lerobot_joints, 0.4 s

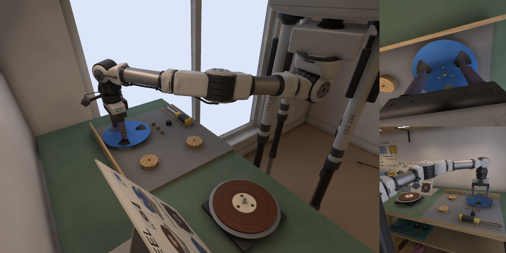R joints 26 99 97 47 79 92 -55, 689 -518 56, 0 0 -100, -30 -95 0, 80. Torso joints 549. Camera 1074 124 520, -66 -52 -55, -61 79 -1
{"j1.pos": 25.9, "j2.pos": 99.2, "j3.pos": 96.8, "j4.pos": 46.6, "j5.pos": 78.7, "j6.pos": 91.6, "j7.pos": -54.6, "grip.pos": 73, "t1.pos": 548.8}

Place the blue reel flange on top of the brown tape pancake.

{"j1.pos": 25.7, "j2.pos": 97.9, "j3.pos": 97.4, "j4.pos": 47.2, "j5.pos": 79.3, "j6.pos": 90.2, "j7.pos": -55.5, "grip.pos": 73, "t1.pos": 548.8}
